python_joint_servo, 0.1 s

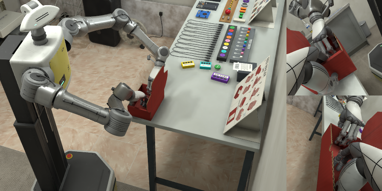R joints 69 20 -104 109 17 -54 83, 460 150 839, 1 2 -100, 64 77 2, 47, tips 14 20 134, 25 84 135, 6 83 135, -11 85 131. L joints 48 64 -83 74 -35 62 62, 528 293 846, -4 -21 -98, 23 95 -22, 11, tips 21 -59 124, 26 -86 137, 7 -87 137, -11 -87 133. Torso joints 789. Base. Camera 741 -1289 2240, -13 73 -67, 99 13 -4
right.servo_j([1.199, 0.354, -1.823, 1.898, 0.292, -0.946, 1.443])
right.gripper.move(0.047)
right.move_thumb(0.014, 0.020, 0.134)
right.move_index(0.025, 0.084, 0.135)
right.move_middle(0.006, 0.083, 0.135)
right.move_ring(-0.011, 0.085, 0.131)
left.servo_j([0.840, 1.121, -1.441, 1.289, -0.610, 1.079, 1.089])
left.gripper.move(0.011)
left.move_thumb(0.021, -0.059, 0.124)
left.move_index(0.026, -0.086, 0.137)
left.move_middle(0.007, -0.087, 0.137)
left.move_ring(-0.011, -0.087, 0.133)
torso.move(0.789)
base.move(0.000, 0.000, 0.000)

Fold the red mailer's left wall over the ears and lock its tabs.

right.servo_j([1.180, 0.352, -1.824, 1.884, 0.263, -0.939, 1.448])
right.gripper.move(0.032)
right.move_thumb(0.016, 0.030, 0.133)
right.move_index(0.024, 0.084, 0.135)
right.move_middle(0.007, 0.084, 0.135)
right.move_ring(-0.011, 0.084, 0.131)
left.servo_j([0.814, 1.108, -1.418, 1.255, -0.558, 1.122, 1.052])
left.gripper.move(0.000)
left.move_thumb(0.027, -0.084, 0.101)
left.move_index(0.025, -0.076, 0.136)
left.move_middle(0.007, -0.079, 0.136)
left.move_ring(-0.011, -0.077, 0.132)
